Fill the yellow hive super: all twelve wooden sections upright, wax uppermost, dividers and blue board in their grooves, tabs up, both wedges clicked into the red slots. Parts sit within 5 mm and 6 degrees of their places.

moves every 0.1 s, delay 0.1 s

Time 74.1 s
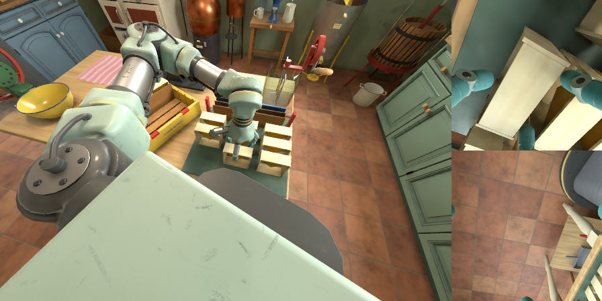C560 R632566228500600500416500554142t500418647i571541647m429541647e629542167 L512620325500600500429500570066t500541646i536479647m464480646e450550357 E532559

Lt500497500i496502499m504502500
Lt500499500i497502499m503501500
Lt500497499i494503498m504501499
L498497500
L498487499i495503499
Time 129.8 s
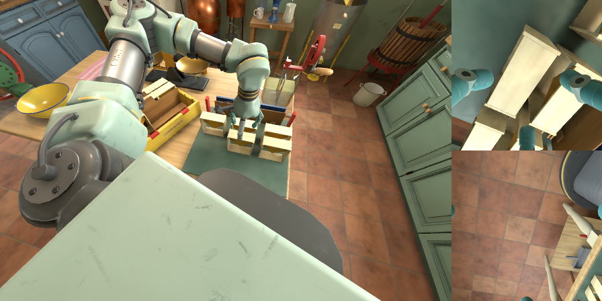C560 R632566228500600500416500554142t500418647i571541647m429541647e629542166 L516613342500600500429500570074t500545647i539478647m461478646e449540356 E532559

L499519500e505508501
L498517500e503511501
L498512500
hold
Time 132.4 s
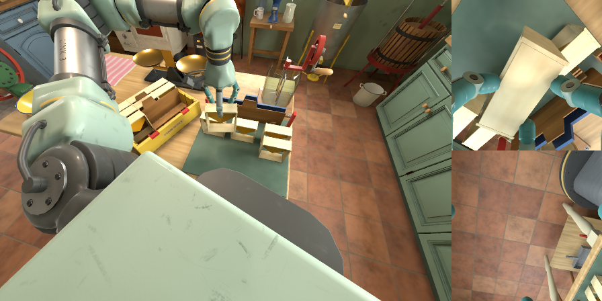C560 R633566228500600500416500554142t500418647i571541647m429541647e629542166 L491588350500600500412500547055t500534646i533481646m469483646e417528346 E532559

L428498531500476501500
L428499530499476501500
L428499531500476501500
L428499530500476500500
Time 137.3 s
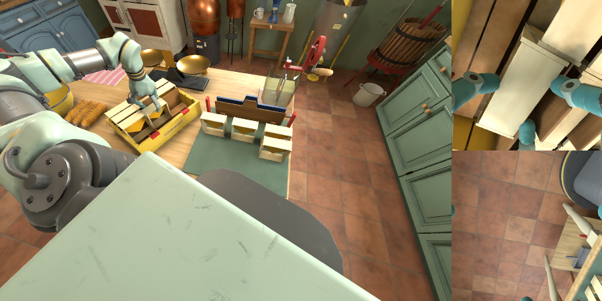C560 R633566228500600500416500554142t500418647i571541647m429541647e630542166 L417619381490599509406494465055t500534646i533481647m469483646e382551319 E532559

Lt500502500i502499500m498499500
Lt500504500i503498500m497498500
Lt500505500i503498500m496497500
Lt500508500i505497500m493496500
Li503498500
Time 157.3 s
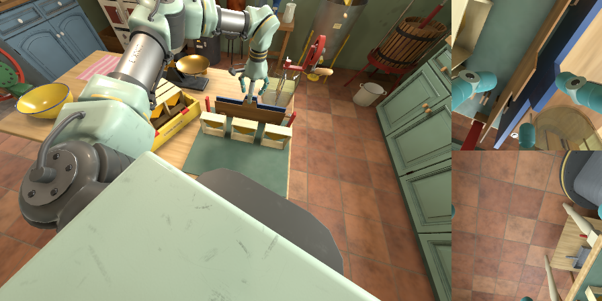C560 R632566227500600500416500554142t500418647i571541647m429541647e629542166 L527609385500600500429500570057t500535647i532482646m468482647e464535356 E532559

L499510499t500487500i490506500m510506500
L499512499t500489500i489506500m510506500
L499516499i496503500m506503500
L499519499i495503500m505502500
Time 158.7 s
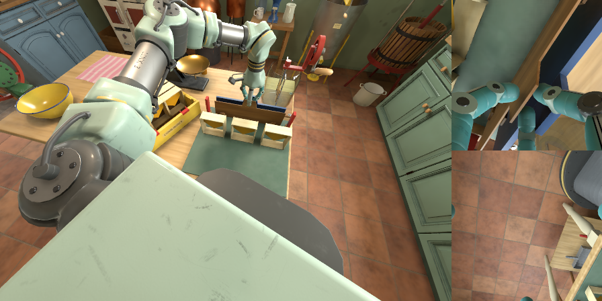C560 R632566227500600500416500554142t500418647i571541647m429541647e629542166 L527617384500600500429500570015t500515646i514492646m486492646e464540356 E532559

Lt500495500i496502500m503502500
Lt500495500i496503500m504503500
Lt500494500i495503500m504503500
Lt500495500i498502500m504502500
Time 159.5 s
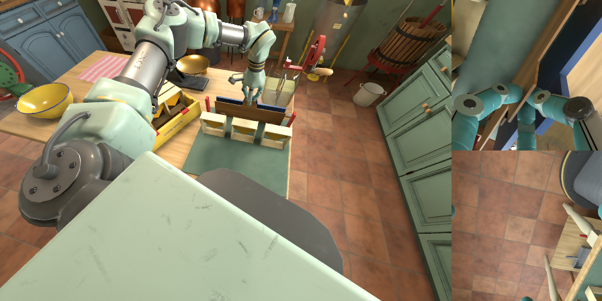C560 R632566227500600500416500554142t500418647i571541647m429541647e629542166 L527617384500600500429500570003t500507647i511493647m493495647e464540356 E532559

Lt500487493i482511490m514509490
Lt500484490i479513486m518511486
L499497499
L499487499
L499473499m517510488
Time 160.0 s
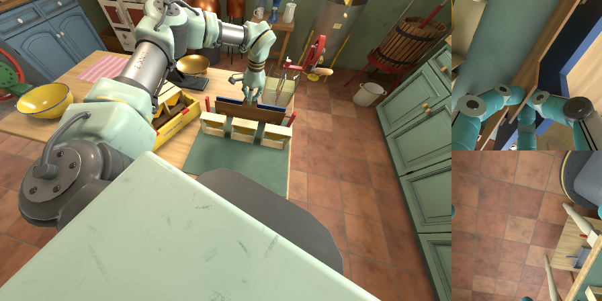C560 R632566227500600500416500554142t500418647i571541647m429541647e629542166 L527617384500600500429500570000t500505646i509494647m494496646e465540356 E532559

L498454500
L498439500
L496429499
L493426498500499500500
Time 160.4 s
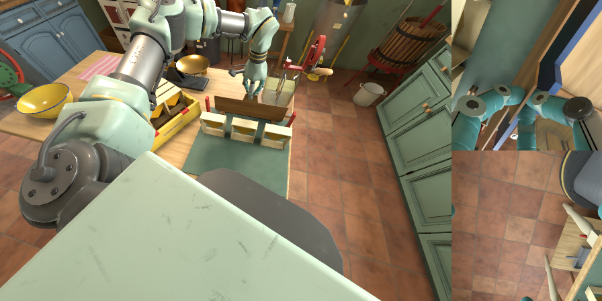C560 R632566227500600500416500554142t500418647i571541647m429541647e629542166 L527604385500600500429500570000t500505646i509494647m494496646e463531355 E532559

L480430497500495500500
L465439496499490500500
L447457495499484500500
L435473494499480500500
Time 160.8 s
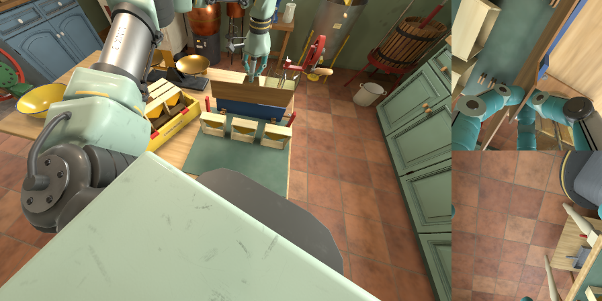C560 R632566227500600500416500554142t500418647i571541647m429541647e628542166 L521584384500600500425500566000t500505646i509494647m494496646e455520352 E532559

L427487494499478500500
L424494493499477500500
L423498493499477500500
L423499492499477500500
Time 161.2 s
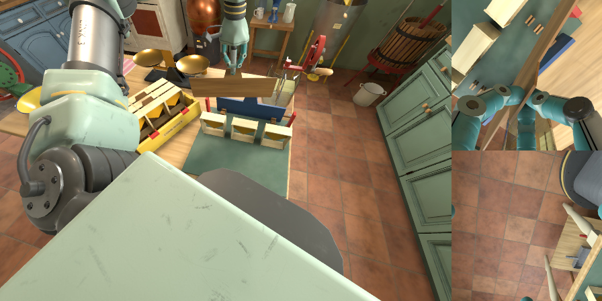C560 R632566227500600500416500554142t500418647i571541647m429541647e629542166 L501579382501600499412501547000t500505646i509494647m494496646e435519350 E532559

L423499492499476500500
L423499492499476500500
L424499492499476500500e441511474
L424499493499477500500
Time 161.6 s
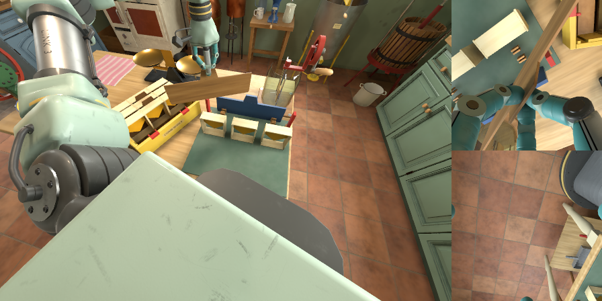C560 R633566227500600500416500554142t500418647i571541647m429541647e629542166 L475579380501600499402502521000t500505646i509494647m494496646e415523343 E532559

L424499492499477500500
L424499492499477500500
L424499492499476500500
L424500492499476500500
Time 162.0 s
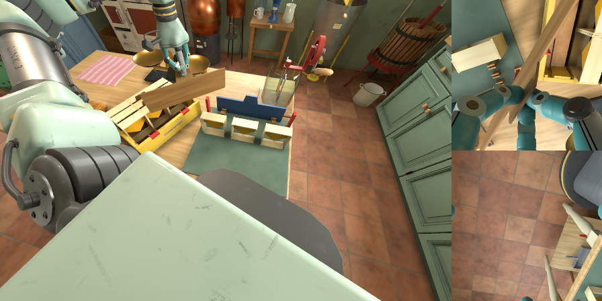C560 R633566228500600500416500554142t500418647i571541647m429541647e629542166 L455579379502600499400502500000t500505646i509494647m494496646e398529333 E532559

L424501492499477501500
L427504493499478501500
L438510494499481501500
L453516495499485501500
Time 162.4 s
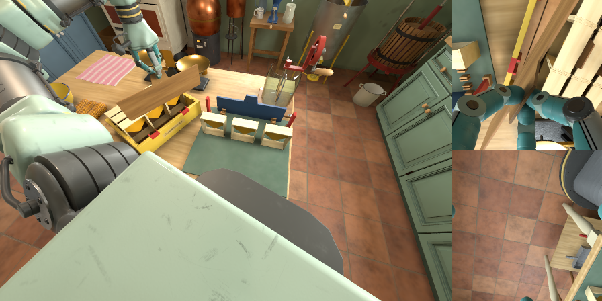C560 R633566228500600500416500554142t500418647i571541647m429541647e630542167 L433580377503600498403502476000t500505646i509494647m494496646e387540324 E532559

L471519496
L485518497499495501500
L494512498
L498507499
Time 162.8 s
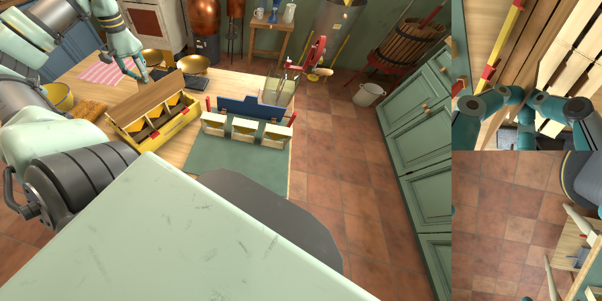C560 R633566228500600500416500554142t500418647i571541647m429541647e630542167 L424586376502600497406501466000t500505646i509494647m494496646e384545321 E532559

L499502499
hold
hold
hold
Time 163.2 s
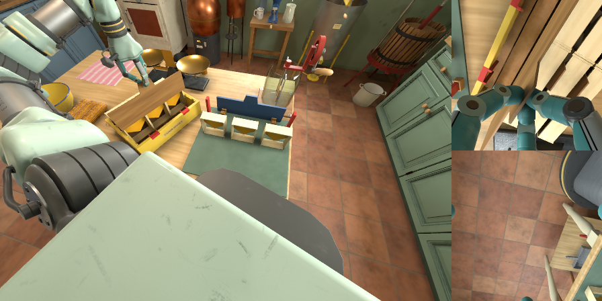C560 R633566228500600500416500554142t500418647i571541647m429541647e630542167 L423587376502600497406501466000t500505646i509494647m494496646e384546321 E532559

hold
hold
hold
L500498498
L501498498
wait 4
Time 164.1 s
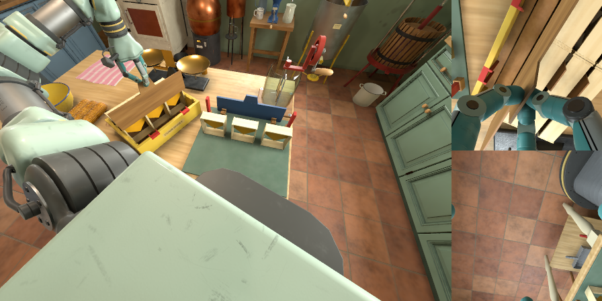C560 R633566228500600500416500554142t500418647i571541647m429541647e630542167 L424587376502600497406501466000t500505646i509494647m494496646e384546321 E532559

L498507504498500502500
L497516508495500504500
L496523510
L496524508
L496523505
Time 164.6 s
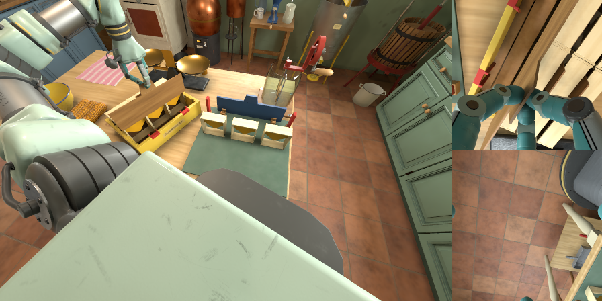C560 R633566228500600500416500554142t500418647i571541647m429541647e630542167 L423592378499600493406497466000t500505646i509494647m494496646e386543324 E532559

L496521502
L496518500
L498515500
L500510501
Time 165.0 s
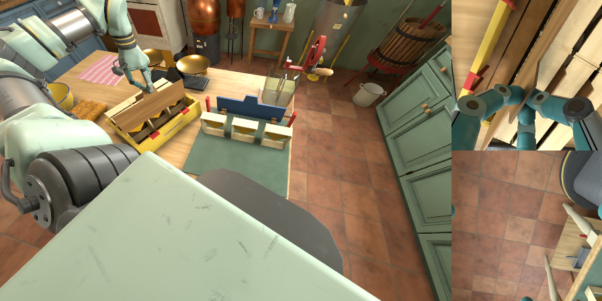C560 R633566228500600500416500554142t500418647i571541647m429541647e630542167 L422599379499600493406496466000t500505646i509494647m494496646e386545324 E532559

L502507502
L501506500502500499500
L498508497503500497500
L496512494505500496500
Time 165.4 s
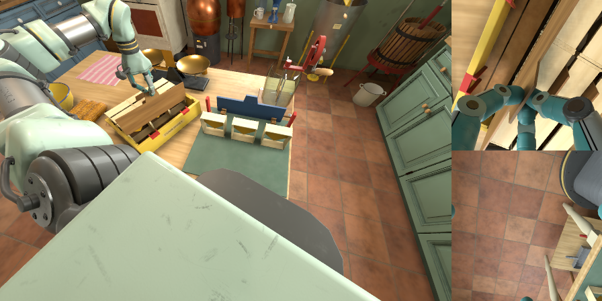C560 R633566228500600500416500554142t500418647i571541647m429541647e629542166 L422602380499600493406497466000t500505646i509494647m494496646e385545323 E532559

L495516493504500496500
L496523494504500497500
L497529496
L499530497
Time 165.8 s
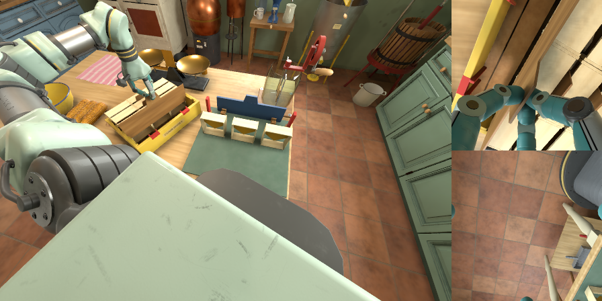C560 R633566228500600500416500554142t500418647i571541647m429541647e630542167 L421607379503600498406502466000t500505646i509494647m494496646e383550320 E532559

L499527498
L500519498
L499513498
hold
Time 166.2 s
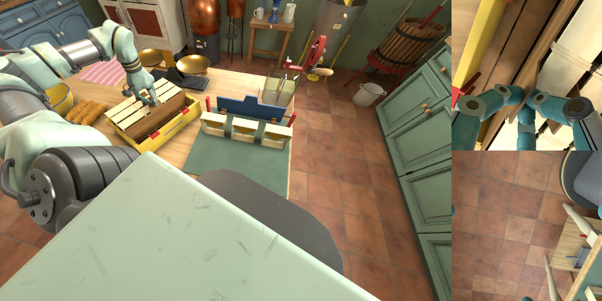C560 R633566228500600500416500554142t500418647i571541647m429541647e630542167 L421616378503600498406502466000t500505646i509494647m494496646e382551319 E532559

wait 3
Lt500489494i485509491m513508492
Lt500496498i495503497m505503497
Lt500501500i501500500m499500500
Lt500502500i502499500m498499500
Lt500503500i502499500m497498500
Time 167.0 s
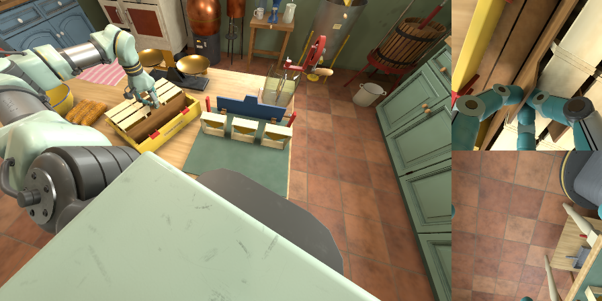C560 R633566228500600500416500554142t500418647i571541647m429541647e629542167 L421616378503600498406502466003t500507647i511493647m493496646e382551319 E532559

Lt500504499i503498499m497498499
Lt500515499i510495499m490494500
Lt500522500i516491500m483491501
Lt500526500i521489500m478487501
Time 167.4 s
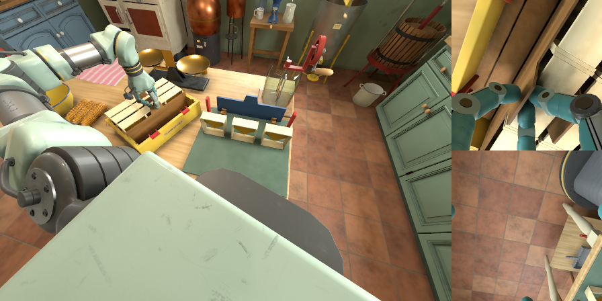C560 R633566228500600500416500554142t500418647i571541647m429541647e630542167 L421617378503600498406502466019t500517646i516490646m487492646e382551319 E532559

Lt500524500i521488500m477487500
Lt500516500i513493500m484491500
Lm488493500
hold
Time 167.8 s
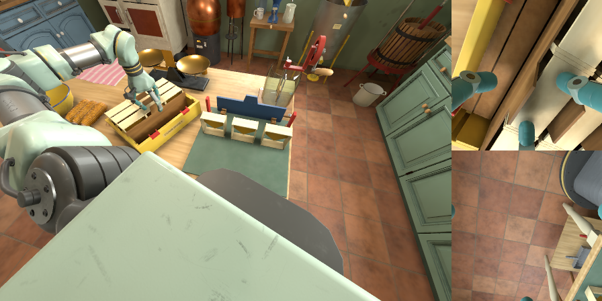C560 R633566228500600500416500554142t500418647i571541647m429541647e630542167 L421617378503600498406502466071t500544646i538478647m463479646e382551319 E532559

hold
hold
L500498499
L500496499
L500490499
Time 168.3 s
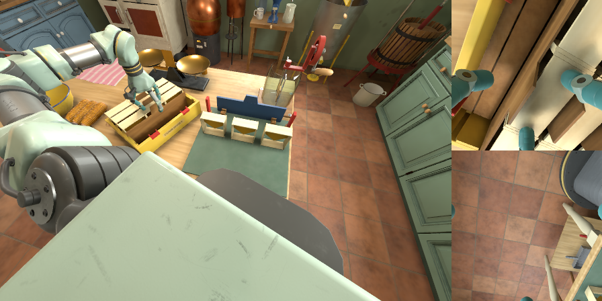C560 R633566228500600500416500554142t500418647i571541647m429541647e630542167 L421617378503600498406502466076t500545646i538478647m459476647e382551319 E532559

L501483499500501500500m502501500
L509472497500505500500
L520466495500510500500
L534469493500516500500
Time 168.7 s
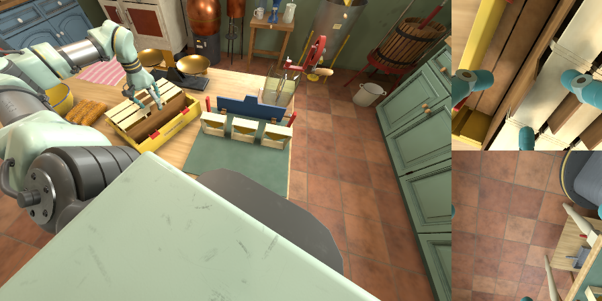C560 R633566228500600500416500554142t500418647i571541647m429541647e630542167 L422612378503600498405503468075t500545646i538478647m460477647e383550320 E532559

L544479492500522501500
L551489490501525501500
L554495489501527501500
L556497489501527500500e523485525
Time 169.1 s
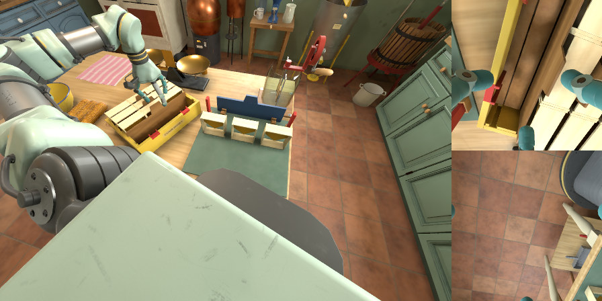C560 R633566228500600500416500554142t500418647i571541647m429541647e629542167 L437605376502600498400501492074t500545646i538478647m460477647e387544325 E532559

L556498489501527500500e527485527
L556499489500527500500
L556499489500527500500
L556499489501528499500
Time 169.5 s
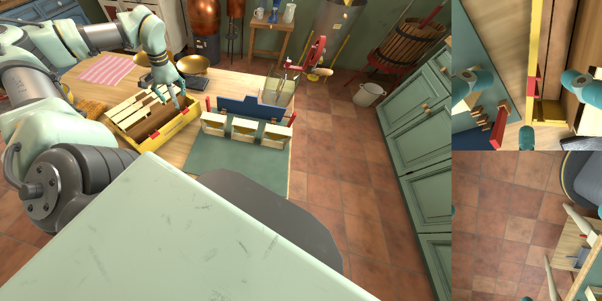C560 R633566228500600500416500554142t500418647i571541647m429541647e629542166 L451605373500600499401501517074t500545646i538478647m460477647e396540334 E532559

L556499489501528499500
L555499489501527499500
L555500489501527500500
L555503489501527500500e546487526
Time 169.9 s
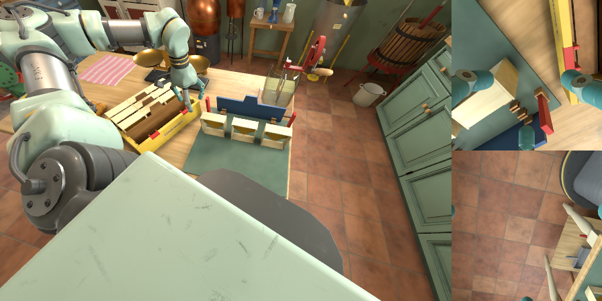C560 R633566228500600500416500554142t500418647i571541647m429541647e629542166 L468605370500600499410501544074t500545646i538478647m460477647e406536341 E532559

L553508490501526500500
L544514492500522500500
L531519494500516500500
L517516496
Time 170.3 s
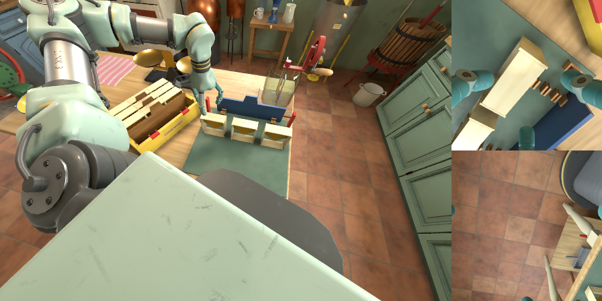C560 R633566228500600500416500554142t500418647i571541647m429541647e629542166 L484608367499600500425500566074t500545646i538478647m460477647e419534348 E532559

hold
hold
L500500499
hold
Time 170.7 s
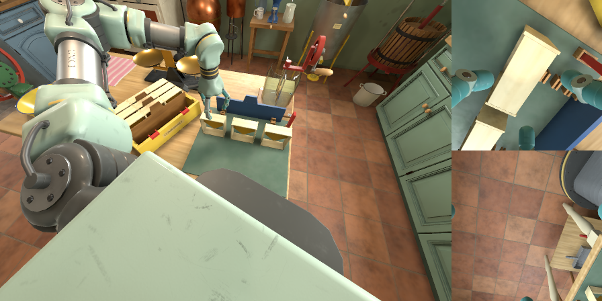C560 R632566227500600500416500554142t500418647i571541647m429541647e629542166 L487612367500600500429500570074t500545646i538478647m460477647e421535349 E532559

hold
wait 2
L498499500
hold
hold
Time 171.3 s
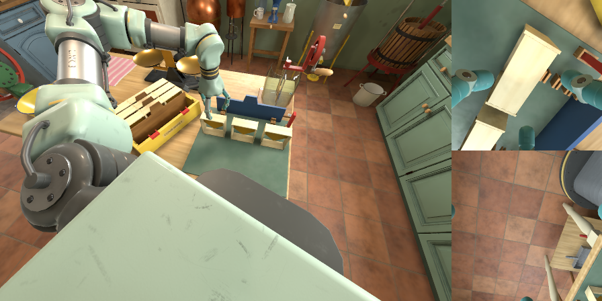C560 R633566228500600500416500554142t500418647i571541647m429541647e629542166 L487612367500600500429500570074t500545646i538478647m460477647e421535349 E532559

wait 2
L499505499
L499511499
L499517499
L499520500
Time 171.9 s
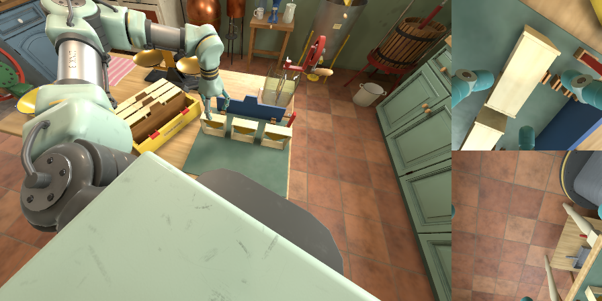C560 R633566228500600500416500554142t500418647i571541647m429541647e629542166 L487614367500600500429500570074t500545646i538478647m460477647e421537349 E532559

L499519500
L499517499
L499512499
hold
